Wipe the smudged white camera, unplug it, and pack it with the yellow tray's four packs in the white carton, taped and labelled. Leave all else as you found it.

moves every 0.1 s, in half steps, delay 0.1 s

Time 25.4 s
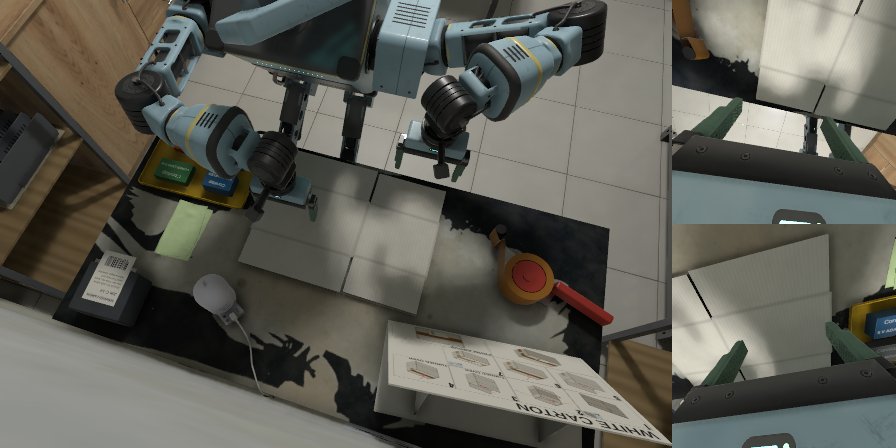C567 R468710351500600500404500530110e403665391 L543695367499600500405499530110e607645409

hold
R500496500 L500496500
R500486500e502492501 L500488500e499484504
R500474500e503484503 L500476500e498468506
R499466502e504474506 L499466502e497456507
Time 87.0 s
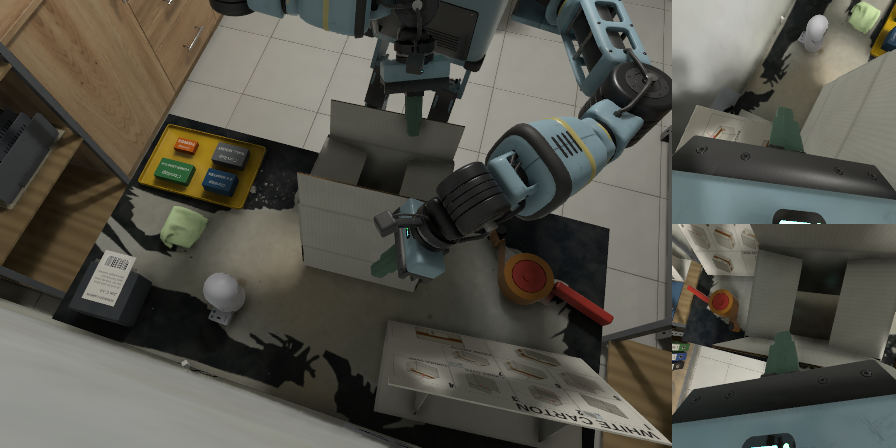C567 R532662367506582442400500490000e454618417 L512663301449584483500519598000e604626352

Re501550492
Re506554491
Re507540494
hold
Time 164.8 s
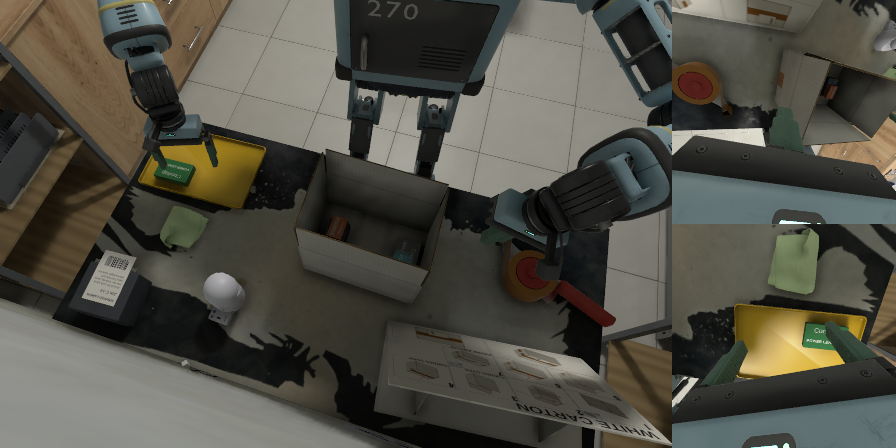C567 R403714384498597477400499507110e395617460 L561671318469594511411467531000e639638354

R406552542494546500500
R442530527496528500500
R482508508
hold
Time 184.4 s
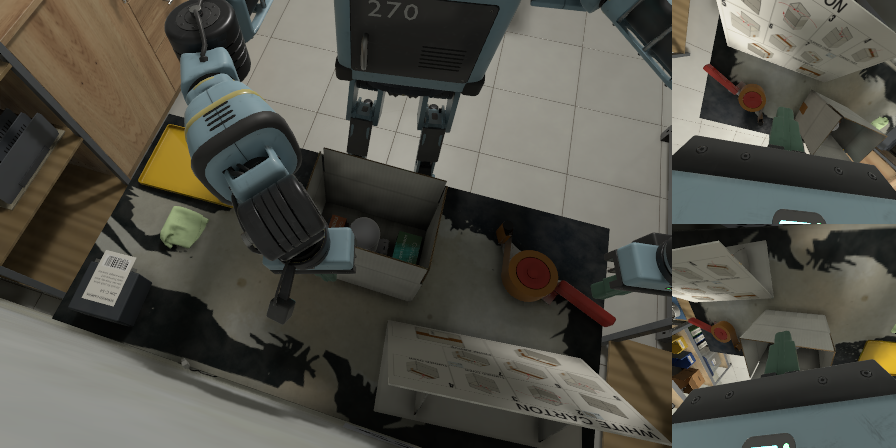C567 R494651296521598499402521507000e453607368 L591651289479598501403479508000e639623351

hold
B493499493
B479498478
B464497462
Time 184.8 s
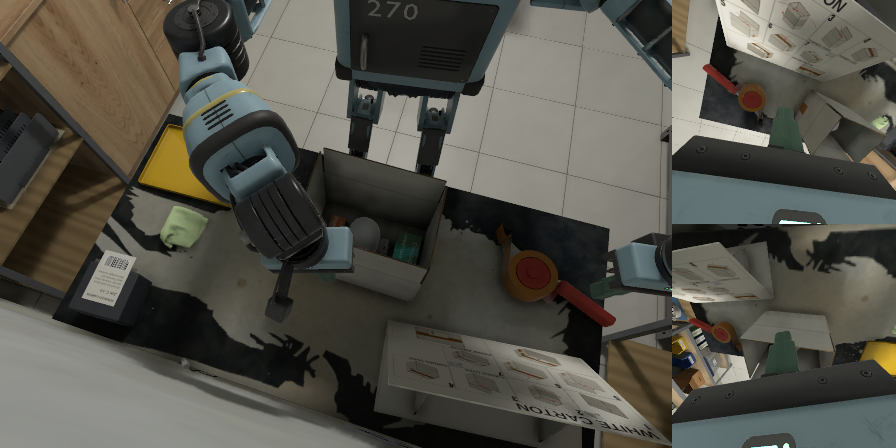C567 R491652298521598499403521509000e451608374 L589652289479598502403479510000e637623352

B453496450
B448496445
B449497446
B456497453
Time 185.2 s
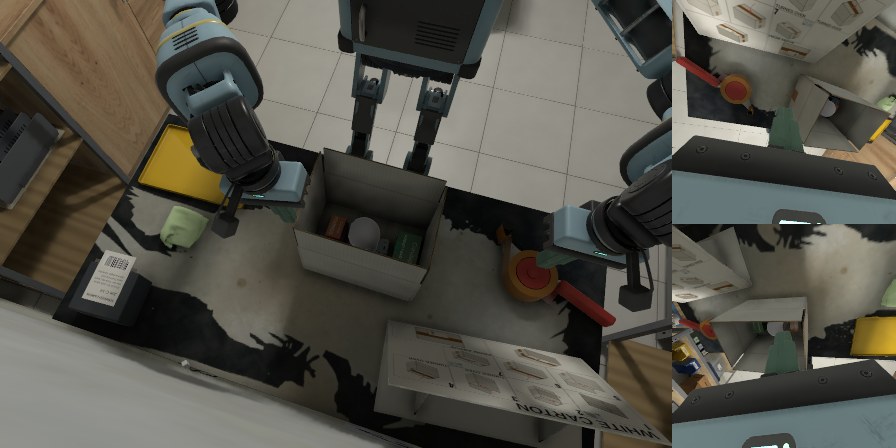C567 R475651325521598495405521522000e445607402 L570651303479598504405479523000e627623357

B469498466
B485499483
hold
R499506491502500501500
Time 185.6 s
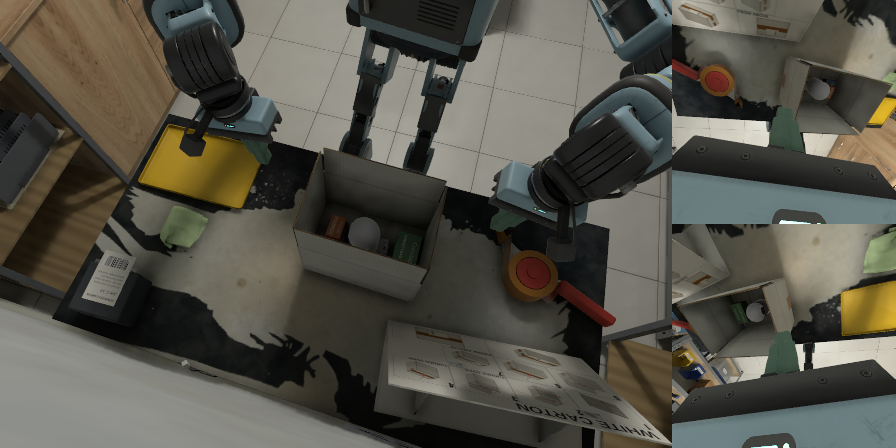C567 R466650348520598492408521532000e444607426 L558650316480598506408479533000e620623362

R500504496
hold
R500496504 L500494506500500500500
hold
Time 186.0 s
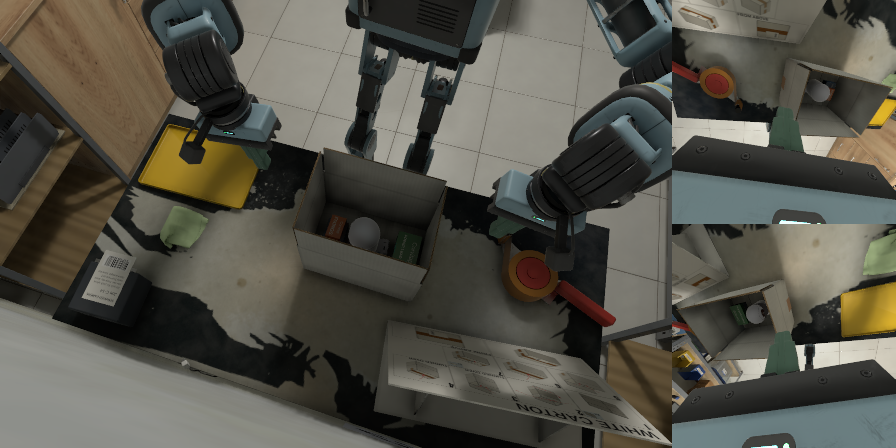C567 R466651346520598493407521532000e444607425 L558651314480598506408479532000e620623362

hold
hold
hold
hold
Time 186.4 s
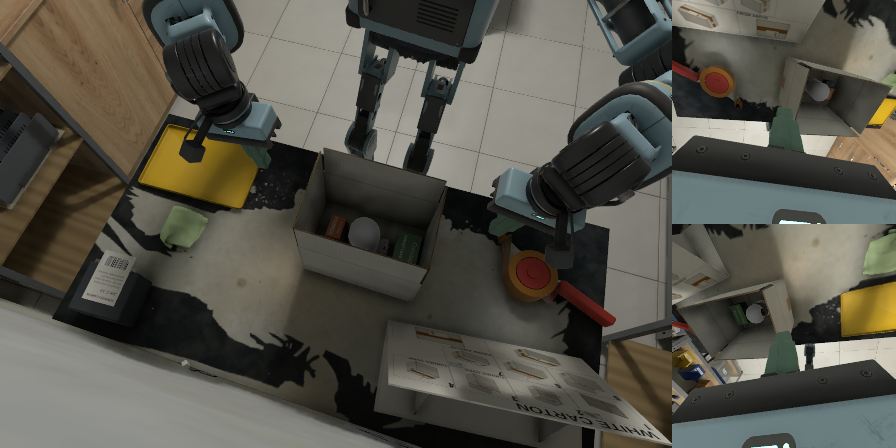C567 R466651346520598493407521532000e444608426 L558651314480598507408479532000e620623362

R500514500e496522494 L500512500e497518497
R501536498503500499500e485558488 L499536497503500499500e494548489
R499558497505500498500e475590482 L499556497505500498500e492574482
R499558497e471598482 L499556497e497584481
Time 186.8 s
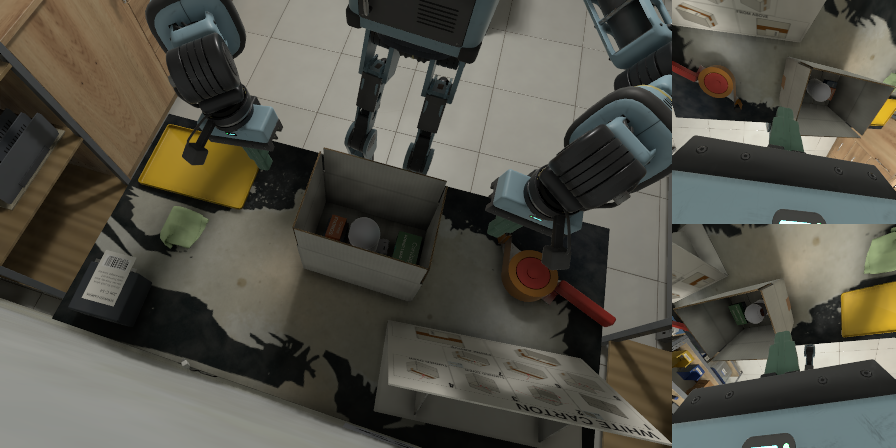C567 R466655346520598494408521532000e443613424 L558655314480598508408479532000e619627361

R500546500e475590486 L500546500e500578485
R499534502e481576488 L501536503e499566487
R502530501e485568488 L501532503e497558486
R503530499e490566487 L500530500e497558486
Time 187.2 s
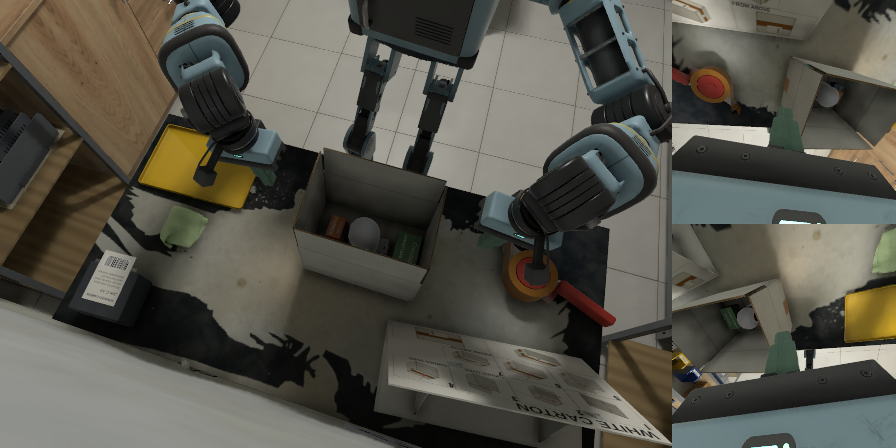C567 R465668346521598495408521532000e437638420 L558668314481598509408479532000e619648357

R500532500e492570488 L500534500e496558488
R500532500497500501500e496572488 L500534500497500501500e500552489
R502526501e501566487 L500526500e504542491
R502514501497500501500e506556485 L500514500e503530488
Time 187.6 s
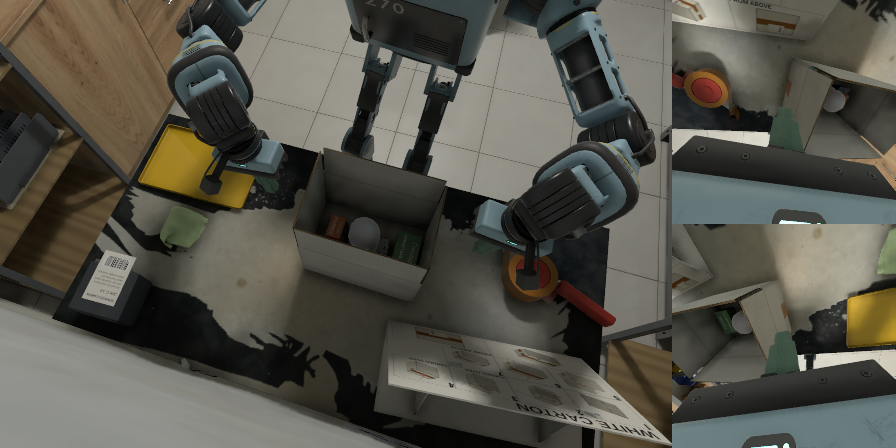C567 R466675346520598494408521532000e436653418 L558676314481598508408479532000e619660354

R500502500e509534488 L500502500499500502500e501514492
R498496499
hold
R500506500
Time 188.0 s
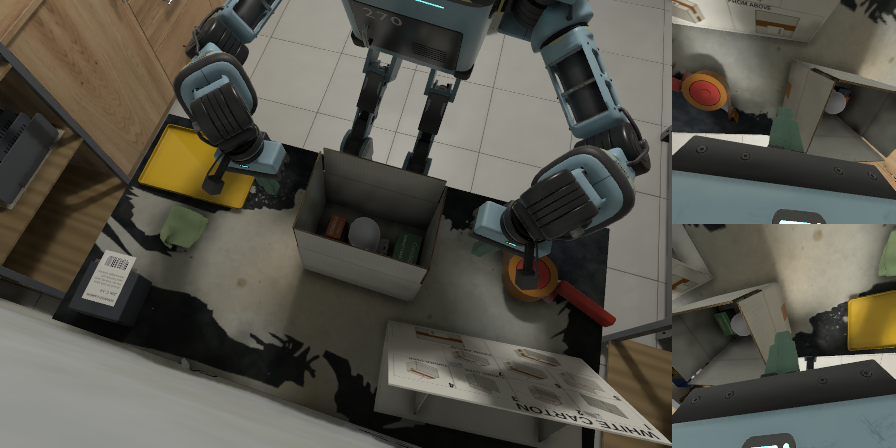C567 R465675346520598493408521532000e437657416 L558675314479598507408478532000e619661353

L500504500
R504510500 L495508502
R520538497500498500500e497508503 L473538515498498499500e508498501
R540566492e496508505 L447568526499498497500e513492501
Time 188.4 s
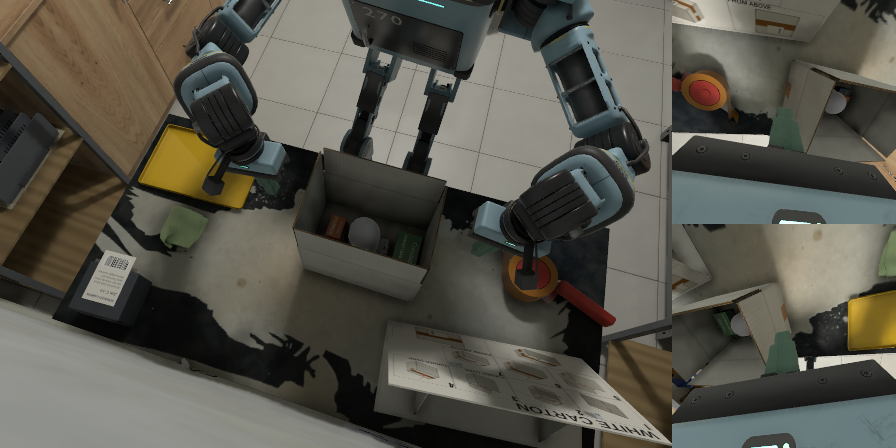C567 R466677346520598493407521532000e437658417 L556677315480598507408479532000e620662353

R555560485e514506493 L434558532e493486495
R566536479500500500500 L427534531500498500500e474484490
R572524477499500502500 L427524527e459492488
R569528478501500503500 L430528524499500497500
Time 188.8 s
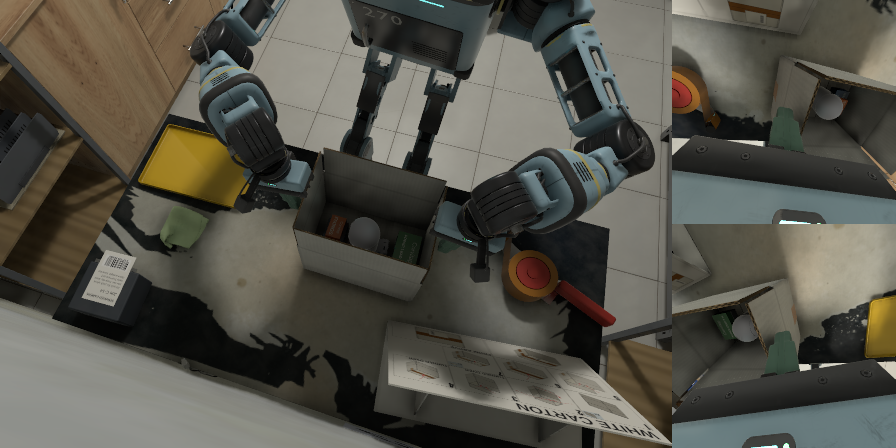C567 R479688342519598494407520531000e443659413 L542688322481598506407480531000e615659352

R566544479 L435542524
R557556482499500502500 L444558521
R540566486500500504500 L462568515499502497500
R523574492502498507500 L477576508498502493500
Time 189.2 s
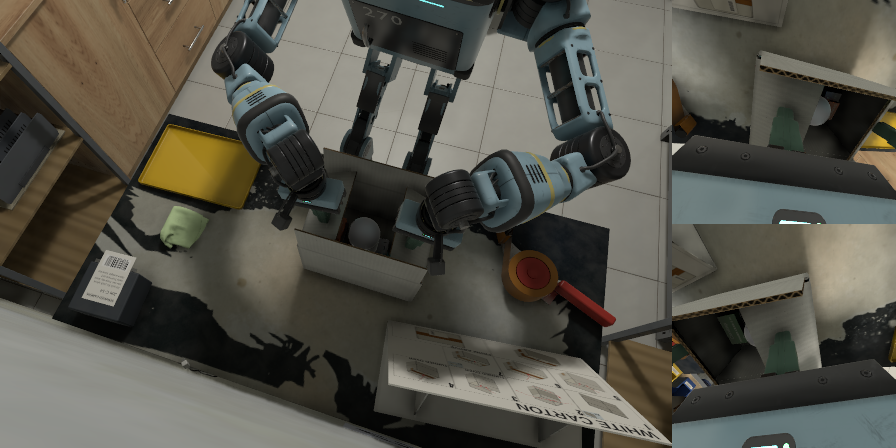C567 R491698338516598494407517531000e452663409 L529698325483598505406482531000e606664351

R500580500505498515500 L499580502495500485500
R482576508508500523500 L517576496492500477500
R470560510510500523500 L530560490492500476500
R463542511508500523500 L536542486494500476500
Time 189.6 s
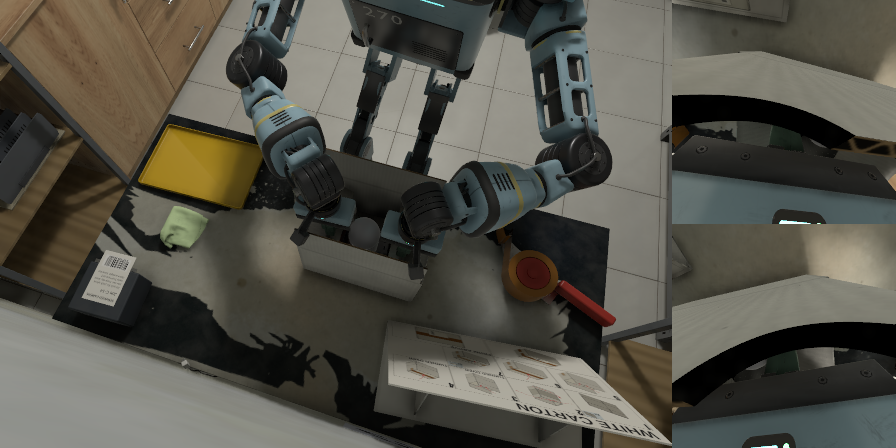C567 R491713339503600499405503531000e457666409 L530713325497600500405497532000e603668352

R463528511505500519500 L536528486495500481500
R468518511505502515500 L530518488495500485500
R480512507 L520510493
R490506503503500503500 L508506497499500497500
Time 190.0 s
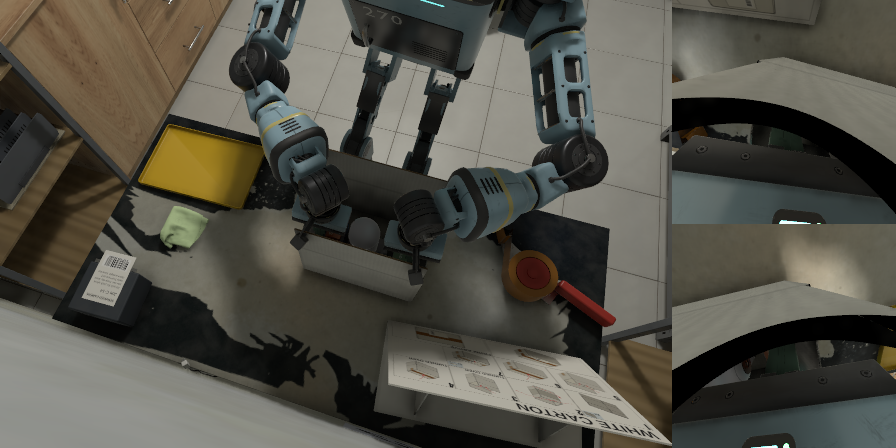C567 R485718341491600502405491531000e457667409 L536717323509600497406509532000e603668352

L505504498
hold
hold
R503496499500502496500 L496496500501500503500
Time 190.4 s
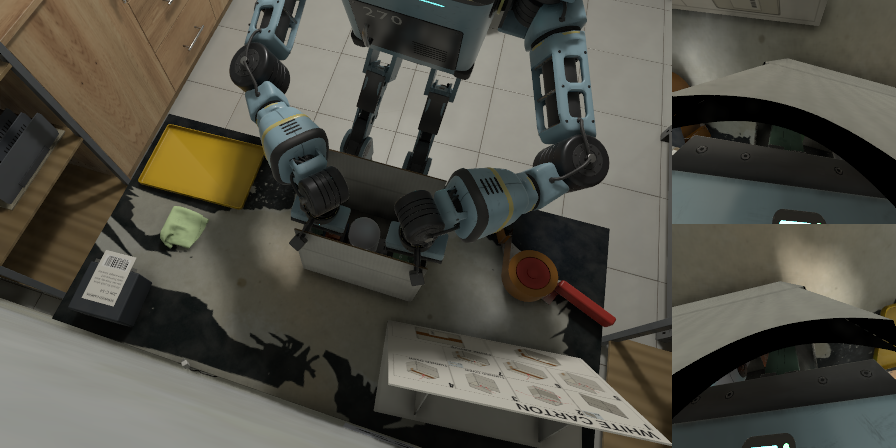C567 R484718341490599503405489531000e457667409 L537718323510599497406510532000e603668352

R535464488492502477500e489490500 L463466511508500523500e501490496
R565426478486500460500 L433428523514500540500e504484495
R547392484487500463500 L452394518511500537500
R517388496492500476500 L486388507508500523500
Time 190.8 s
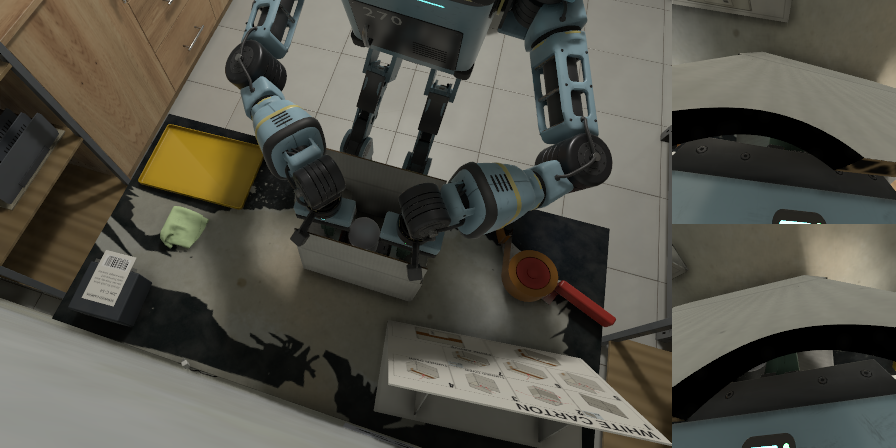C567 R493707338510599497406510531000e456665409 L528707326490599503406490531000e603666352

R501426498 L501426498504500510500
R500476500500500496500
L501500498
L500500500
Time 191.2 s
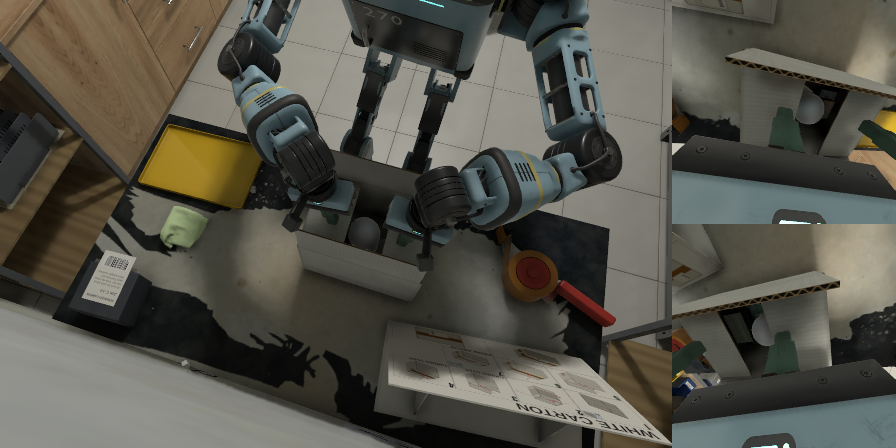C567 R493694338518598494407518531000e453661409 L527694326483598506407482531000e605662351

hold
hold
R511452504494496504500 L478460485490522509500
R527404513486492507500 L453420471478544517500
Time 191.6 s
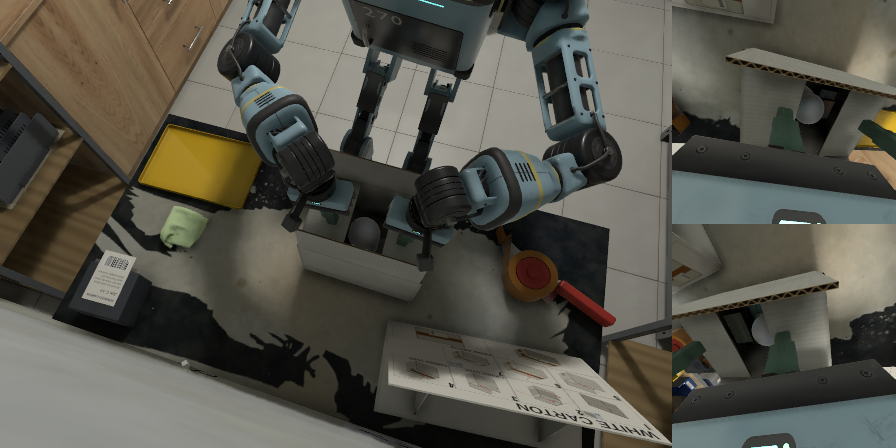C567 R494694338517598494407518531000e453661409 L527693326483598505407482533000e605662350

R545394528479488509500e482444497 L447410466471554519500
R560416545476486512500e478448502 L451424466469556518500
R574440557471486512500e481456503 L455436461469554518500
R584464565469484513500e494464500 L460446459468554515500
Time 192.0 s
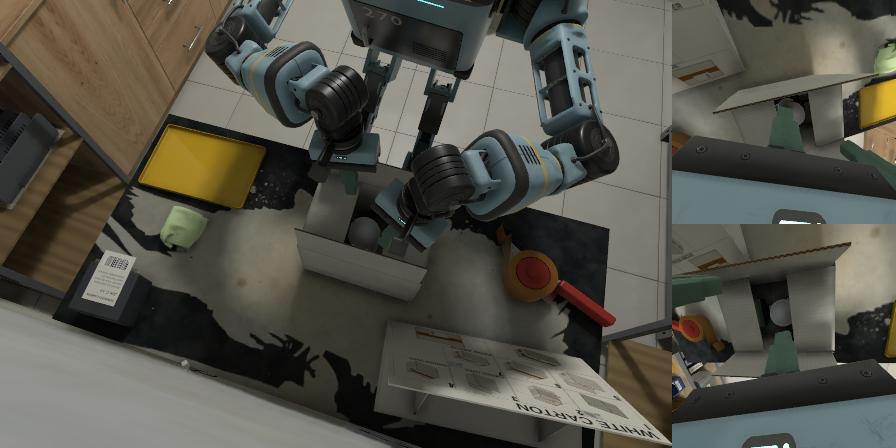C567 R507671347510596475403514517000e449648408 L515673317466594493436483575000e598652348

R585488573471484514500e506484496 L469468460467556513500
R585502574469482513500e518496492 L476484458465556512500
R582526571469482513500 L485516457466556510500
R570548562471484512500 L492546456467554506500
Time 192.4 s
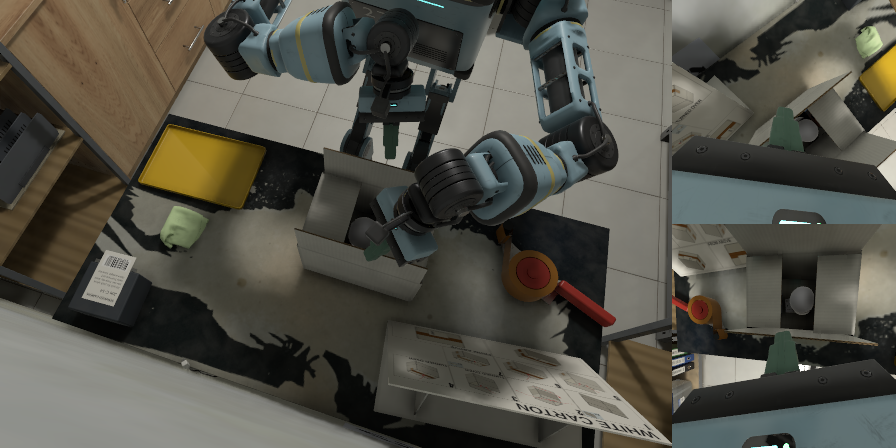C567 R524670362504589455400507503000e451646407 L509669309455588486469499595000e597651348

R545570528479488509500 L500578463471550503500
R519576497487492506500 L504590474476542501500
R504552489492494503500 L503562486487524499500
R500518496497498501500
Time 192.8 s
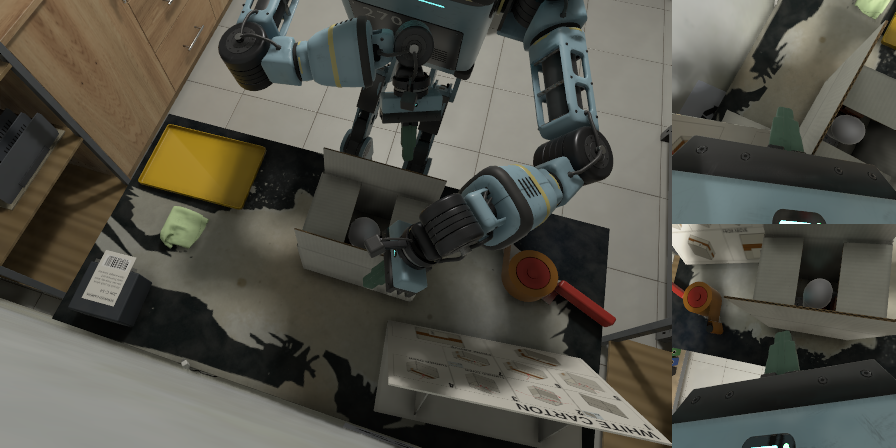C567 R532685366503582443400500495000e455653406 L509686301448584486504519598000e600660350

hold
hold
hold
Re502516501
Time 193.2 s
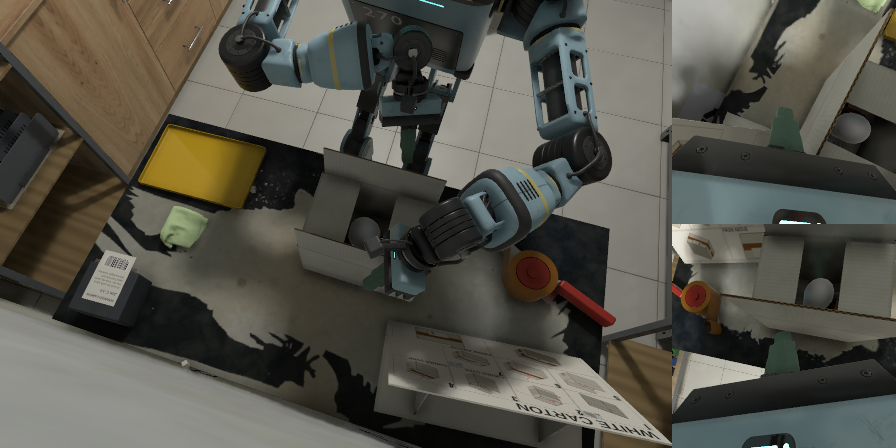C567 R532685366503582443400500495000e455653406 L509686302448584486504519598000e600660350

Re507538503 Le504494500
Re512550507 L500500500
Re514548508
R501500498
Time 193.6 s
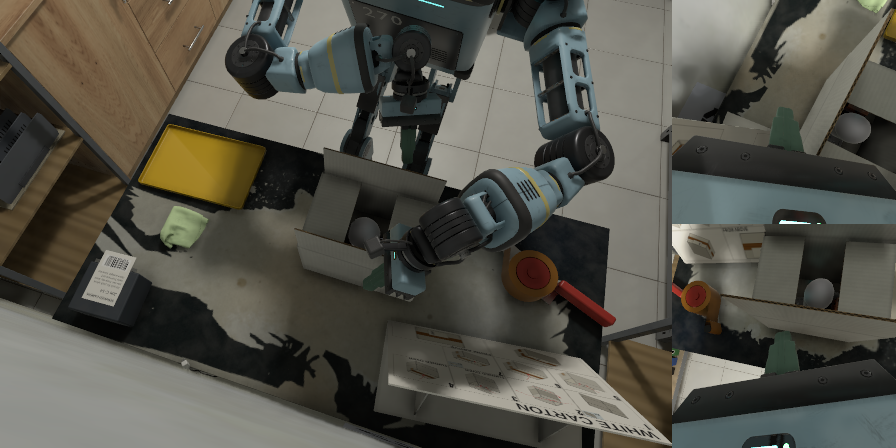C567 R532685366503582443400500495000e457663408 L509686302448584486504519598000e600659350

hold
hold
hold
R495494485 L510494530
R487488467496498499500 L521490560497500501500
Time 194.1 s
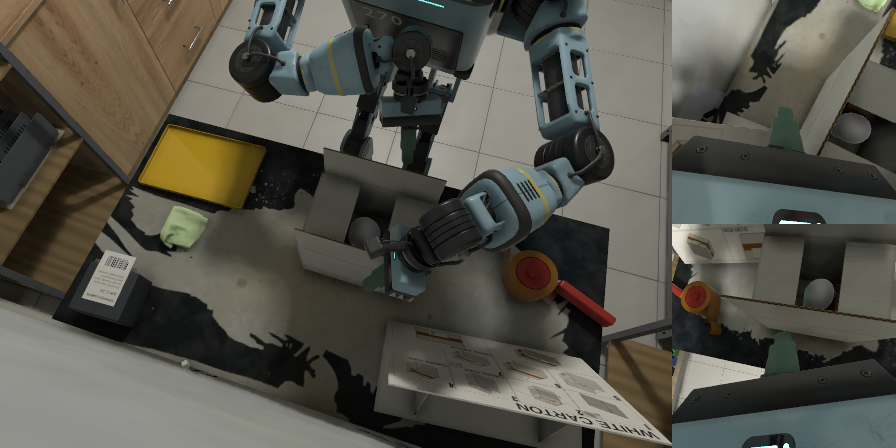C567 R532685366503582443400500495000e458663408 L510686302448584486504519598000e602660350

R483492450484498498500 L527496569
R480500436468500498500 L525506568
R477518433456502498500 L522522565
R476530437449502497500 L520534559
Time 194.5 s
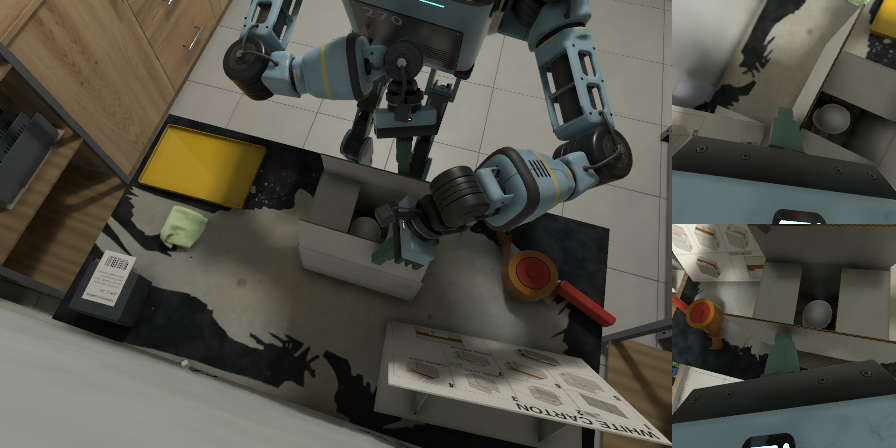C567 R529684356504574433400500494000e454663409 L514685315448584484504520598000e611662351

R479540449451500498500 L516544547
R484546459456500498500 L513548537
R488548471462502498500e487546527 L509548527
R488544480468502498500e493540523 L506544517
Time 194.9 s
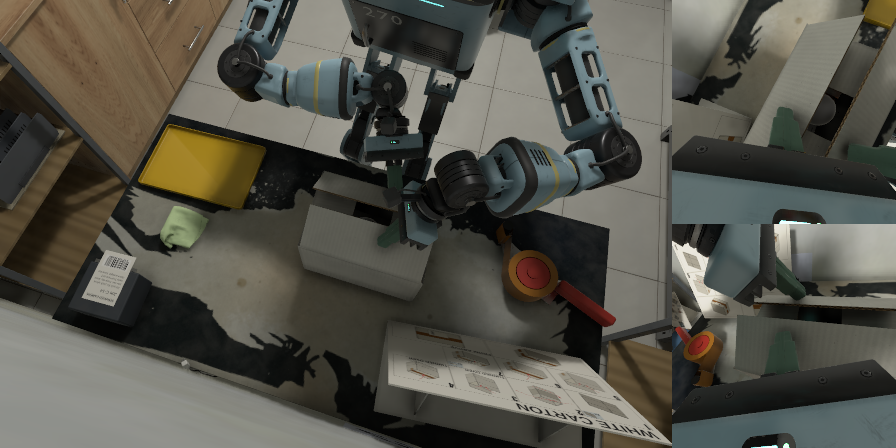C567 R525693344506541409400500494000e448675416 L518694326447583484503521598000e618668355

R476530484479500498500e483526521 L503534510
R463518485488500497500e473510519 L502526507
R457508483 L500516504
R458504481 L500512504
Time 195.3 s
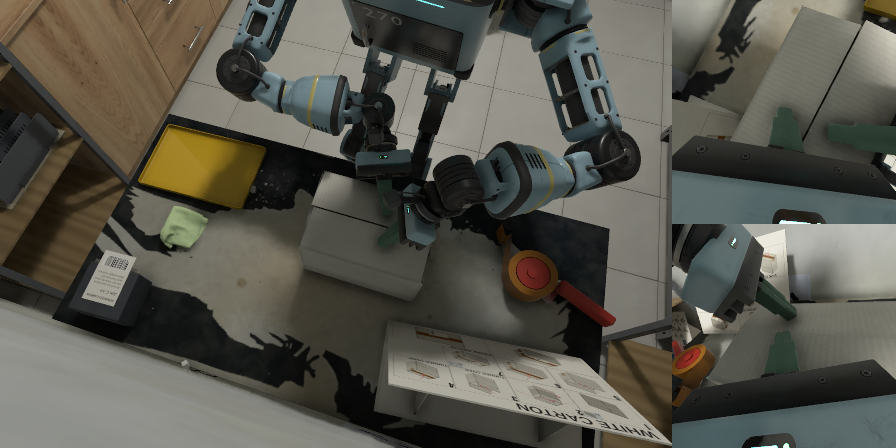C567 R519697340506527404400500494000e443678420 L518699327447584484503521598000e619670356

R466506478
R473510476
R484520481
R488526487
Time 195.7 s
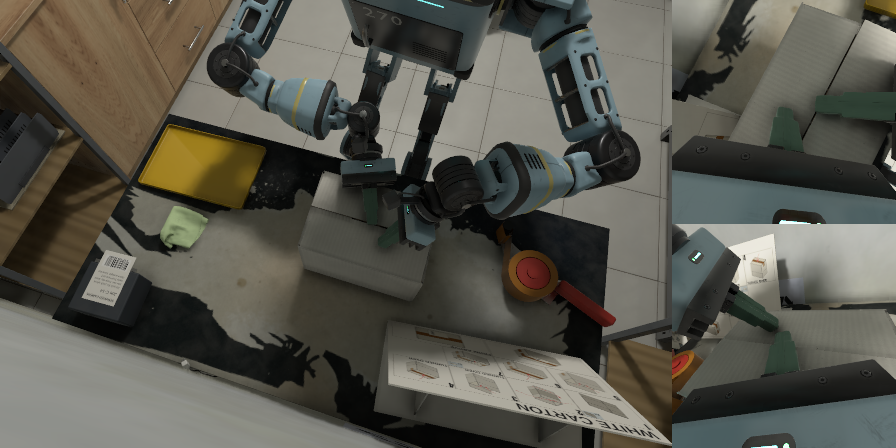C567 R512698335506527404400500494000e440678422 L518700328447584484504521598000e619670356

R491522494
L500508500
hold
hold
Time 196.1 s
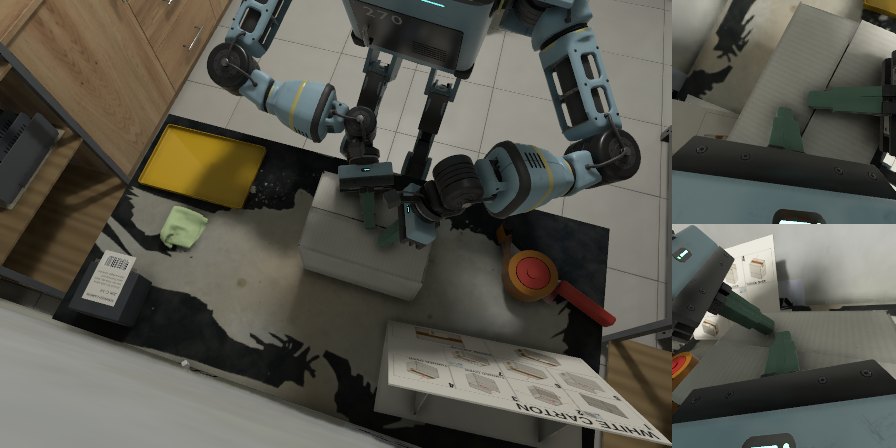C567 R512698335507525403400501493000e440678423 L518700328447584485504520598000e619670356

L518480503
L543454504503502499540
L573454495503508497540e561462509
L597474483504516495540
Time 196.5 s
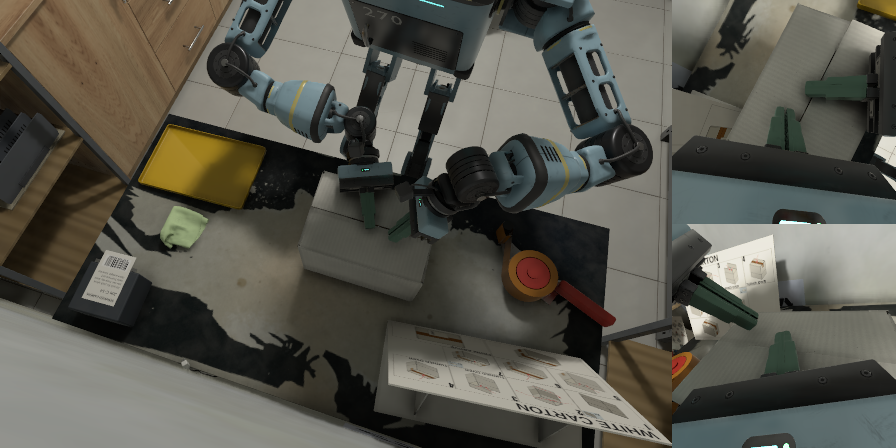C567 R512698335507525403400501493000e440679423 L528693329448584487507519598016e627665357

L614490474507520494540
L619500472507522494529
L619504470507524494500
L619502470507524494500
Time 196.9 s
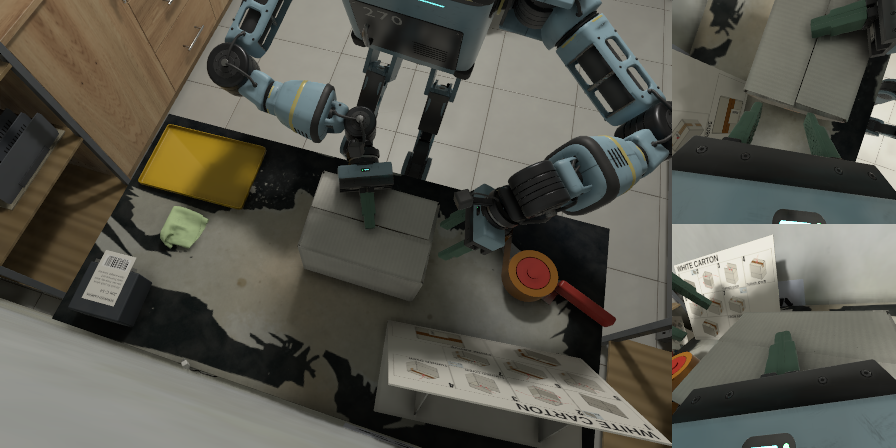C567 R512698335507525403400501493000e440679423 L551691324450587497521516596060e641661363

L621504471509524495500
L621508471509524495500
L619518472507524494500e530480523
L616530473506524496500
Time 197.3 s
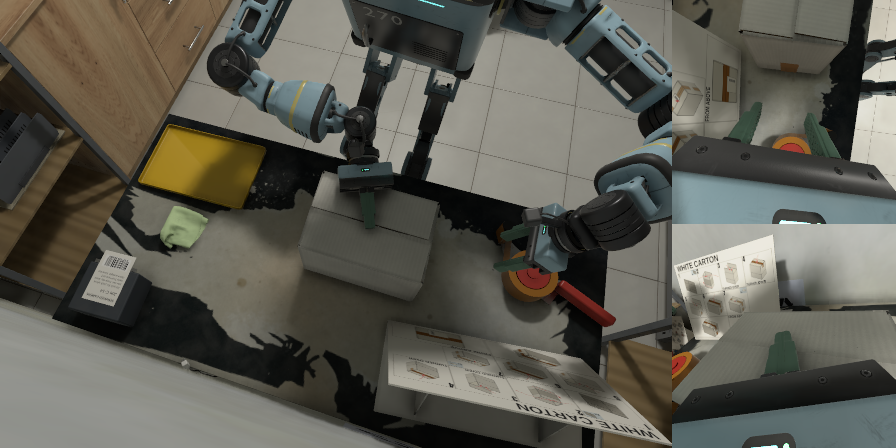C567 R512698335507525403400501493000e440678423 L581693318454588512541509591060e653656371

L612544473507524498500
L607558474509524499500
L605564475508524497500
L602566476508524497500
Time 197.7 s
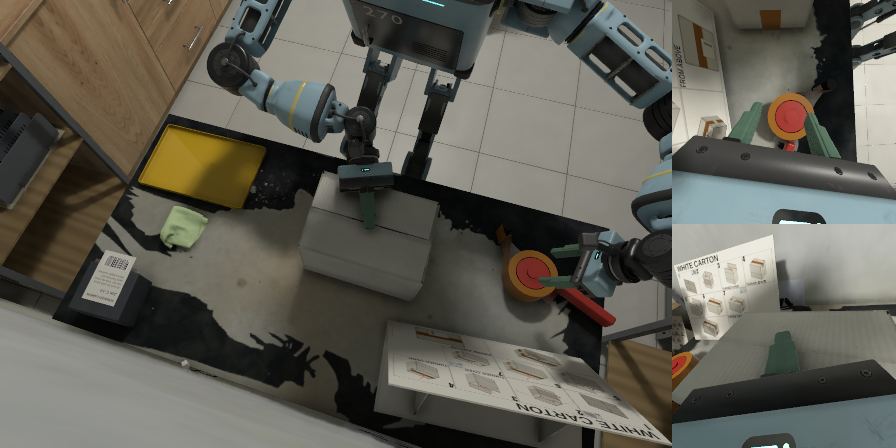C567 R512698335507525403400501493000e440678423 L603703313457587523555505583060e654656372

L593564477507522498500
L587560476505520498500
L562542484503516497500
L524520492
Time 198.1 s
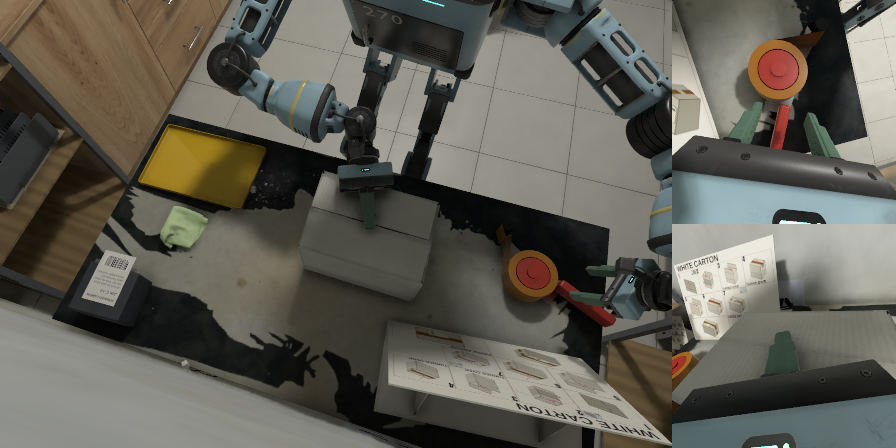C567 R512698335507525403400501493000e440678423 L624716309462586533567501574060e647661367

hold
L497502497
hold
hold
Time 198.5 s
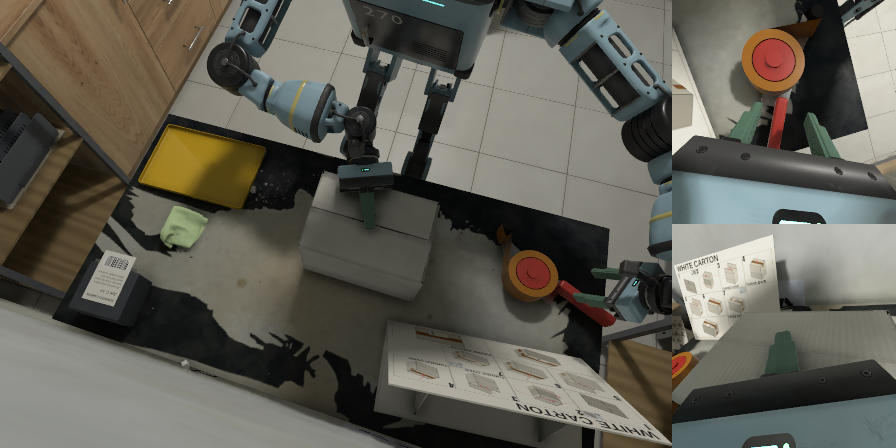C567 R512698335507525403400501493000e440678423 L625717309464587534569500573060e645661366

hold
L498502493
L497504492
hold
hold
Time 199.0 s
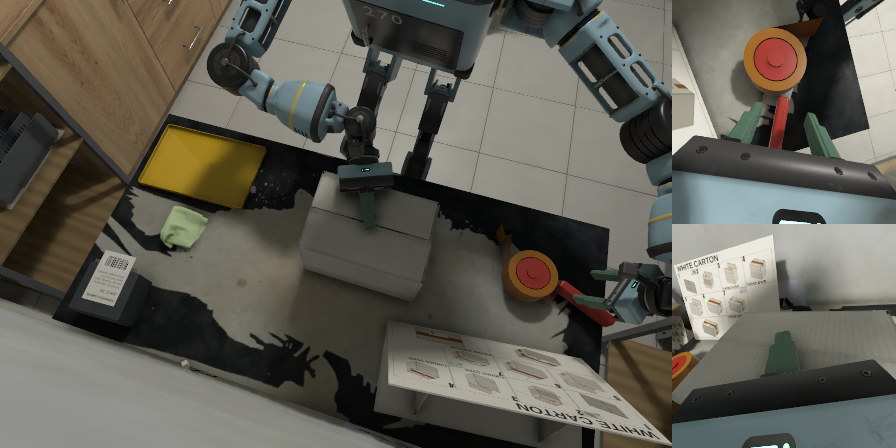C567 R512698335507525403400501493000e440678423 L625717308464587534569500573060e644661365

L497542501
L494582504
L491586505502498501500
L491568505
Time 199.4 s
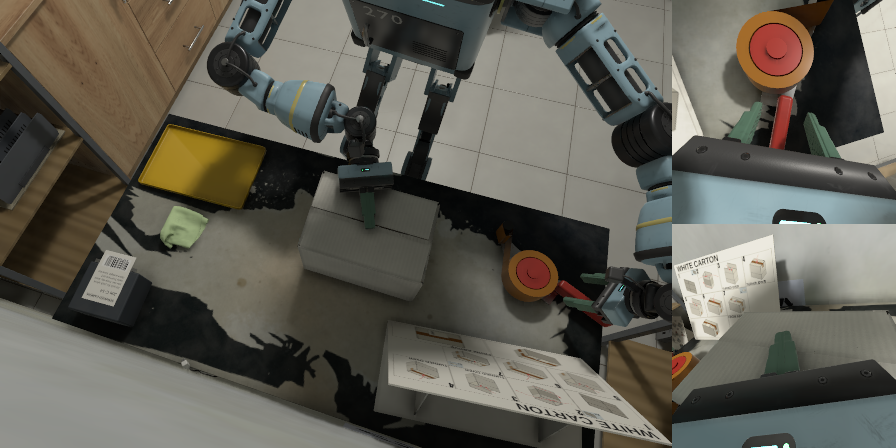C567 R512698335507525403400501493000e440678423 L624730309463587534568500573060e641667365

L489548506e496512500
L489532506501500498460e500506504
L494516504501500498460
L496506499500500500460
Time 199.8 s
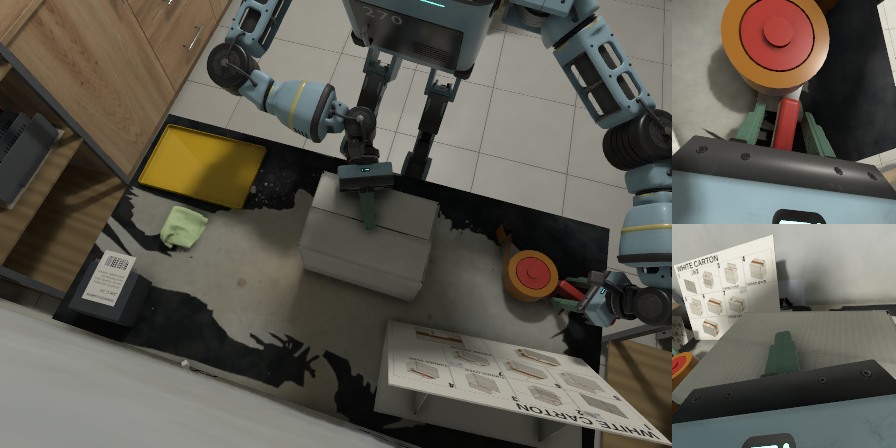C567 R512698335507525403400501493000e440679423 L622737311464587534568500573044e640669365

L499502497500500500463
hold
hold
L498498499
L498478499
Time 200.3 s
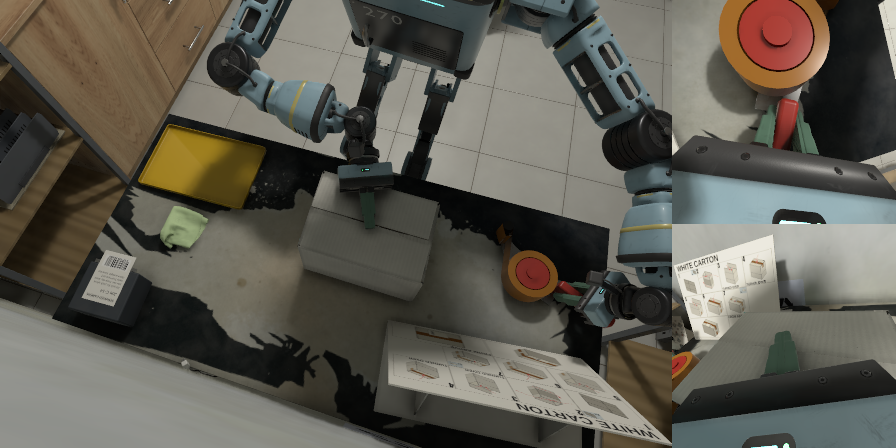C567 R512698335507525403400501493000e440678423 L622737310463587534568500573022e640669366

L501452498
L501412496
L499384497501500503500
L493370497494500504500
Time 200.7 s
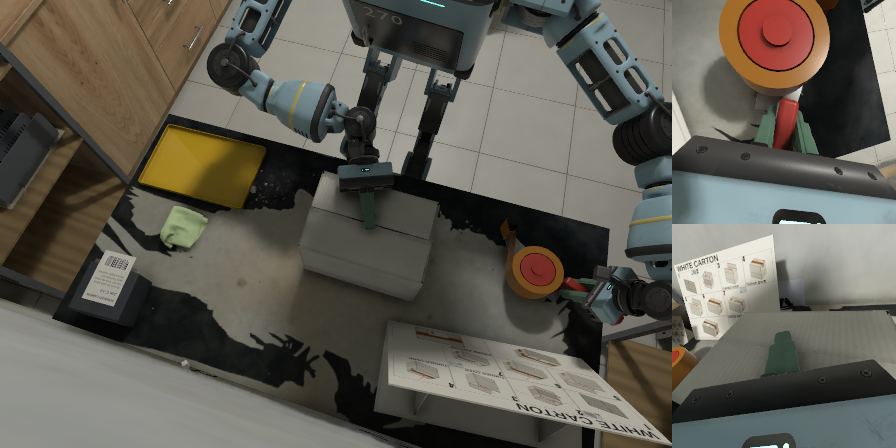C567 R512698335507525403400501493000e440678423 L622727310465587534568499573022e645665367

L484374498488502504500
L468380500476506506500e545448528
L451384498460508510500
L440390500446510511500
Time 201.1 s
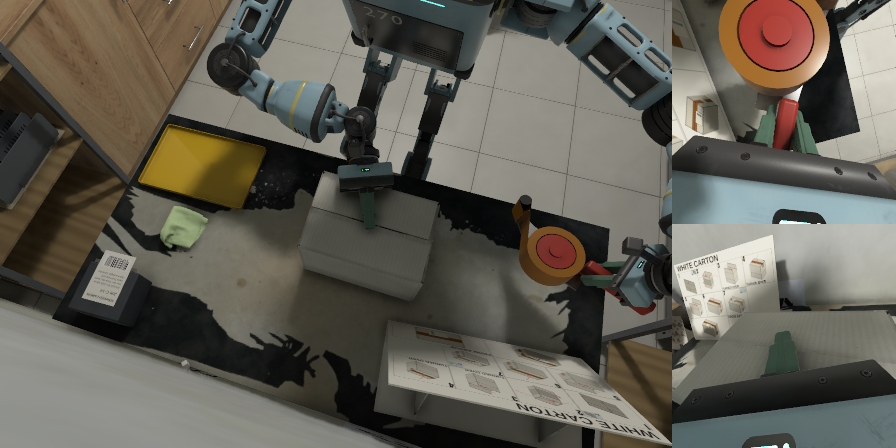C567 R512698335507525403400501493000e440679423 L617696310464591520570512570022e657651374

L429394500439512512500
L421396499434514515500
L419392498432514514500
L418390500432514514500
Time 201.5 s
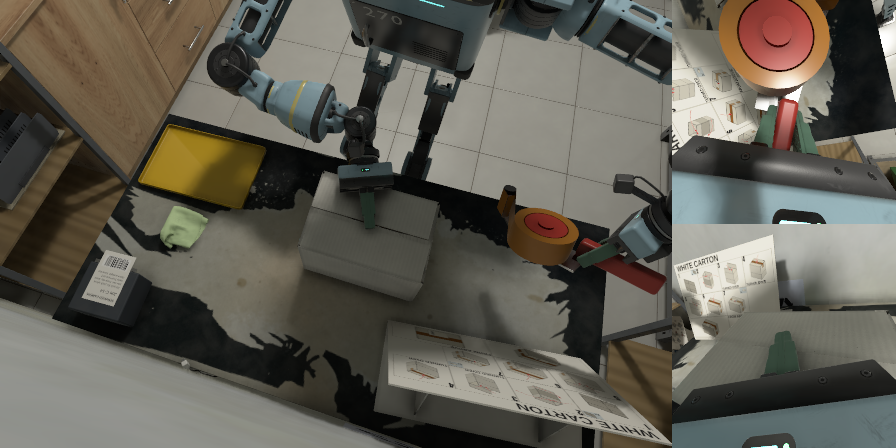C567 R512698335507525403400501493000e440679423 L601673311458588479574547549022e666643385

L418388500432516514500
L418384502430516513500
L417384504432514514500
L409394507436514509500
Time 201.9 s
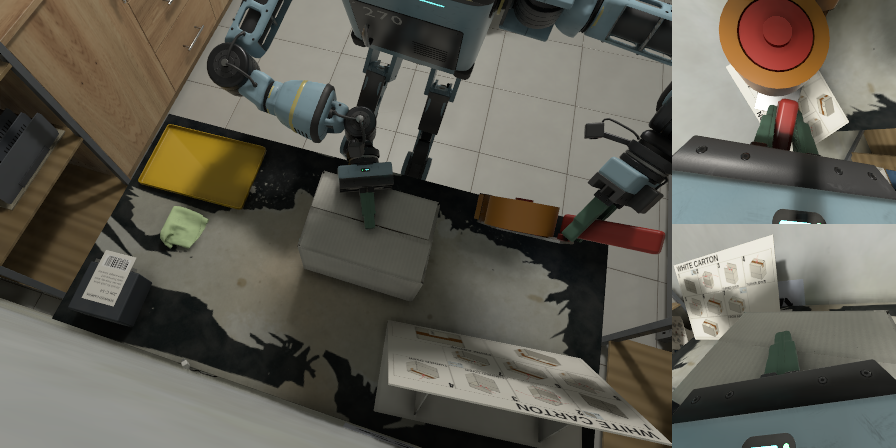C567 R512698335507525403400501493000e440679423 L586651312449568447573567515022e669640388

L400408514445514504500
L390434523458510496500e439530420
Re501496496 L383460529474506490500e411528400
L378480536484504485500
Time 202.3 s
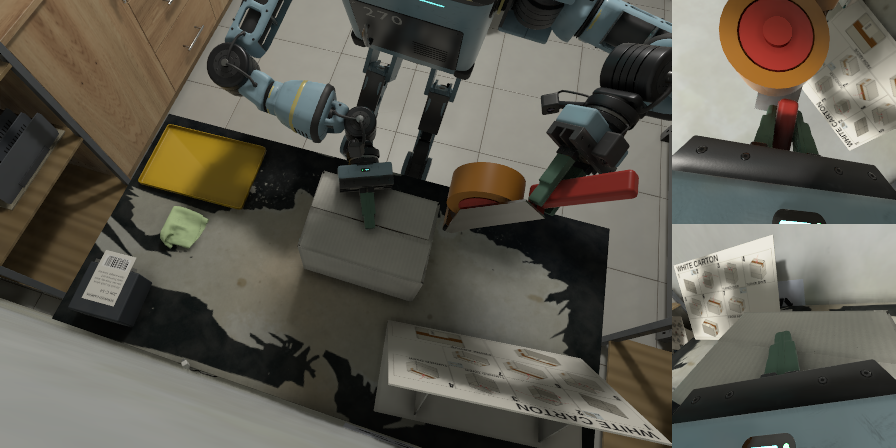C567 R512698335507525403400501493000e440679423 L565632316443542429573566480022e661644377

L378492538490502481500
L379496538493500480500
L379498538493500480500
L379504540493502480500
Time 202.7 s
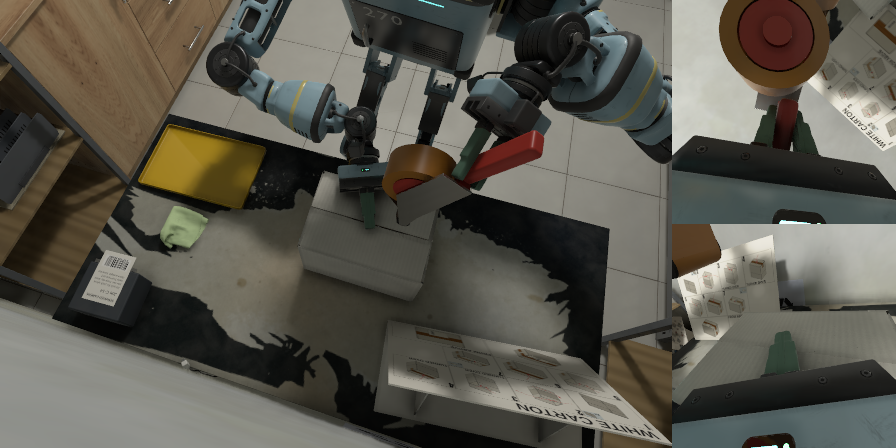C567 R512698335507525403400501493000e440678422 L535630326450543425583549473022e623644352

L379508538494502478500
L381512539494500478500
L381518539493500480500
L382520537493502480500
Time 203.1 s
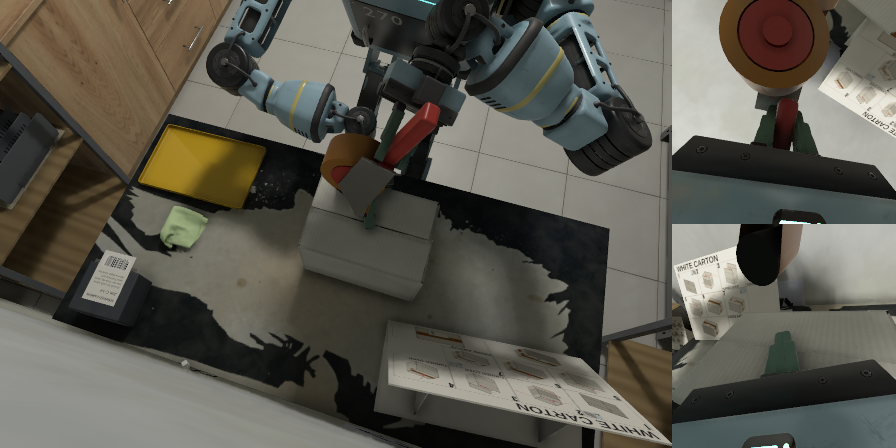C567 R512698335507525403400501493000e440678422 L512631333457547423589534471022e599639348

L382520537494502478500
L384520538494502478500
L383522540493502480500
L384526538493500480500
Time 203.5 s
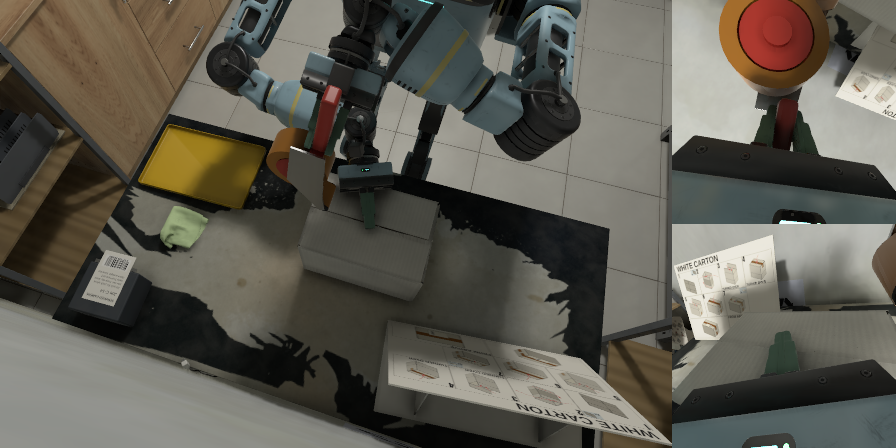C567 R512698335507525403400501493000e440678422 L486636342465549420594516469022e570633353

L392534535495500481500
L427568523497502486500
L464604509498502493500
L491624496
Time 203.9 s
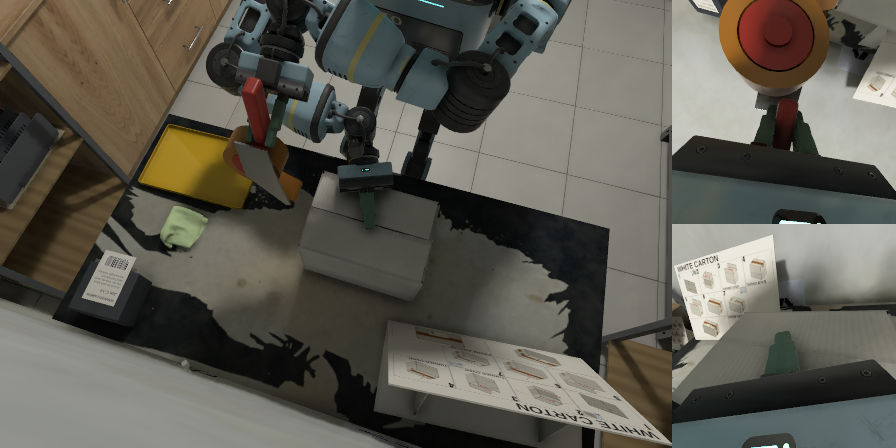C567 R512698335507525403400501493000e440678422 L463649350473550417595500469022e547636364

L502620494
L504576495
hold
L499500497
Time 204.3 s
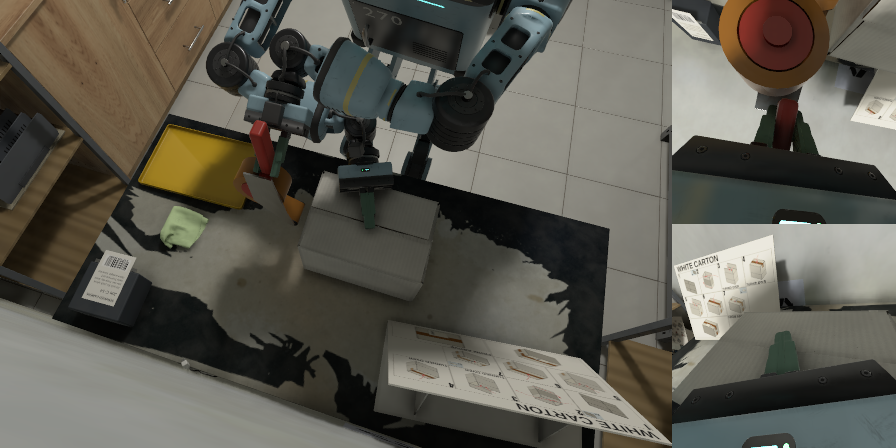C567 R512698335507525403400501493000e440678422 L463668350473550417595500469022e548645364

hold
L503504499
L517516496500502500500
L530526490500504500500
